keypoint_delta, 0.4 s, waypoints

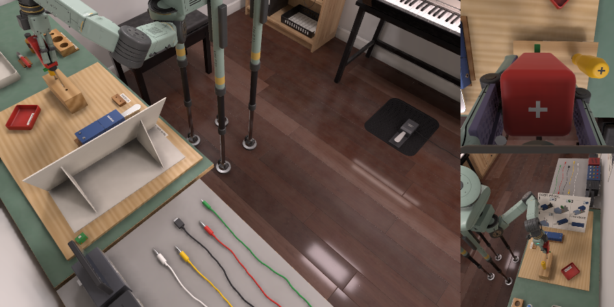R -634 692 903, -15 98 -14, -70 -1 72, 42. Base. Camera 941, 0 82 57, 100 1 0

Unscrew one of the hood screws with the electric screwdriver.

R508497482495500507507500492 B500500500
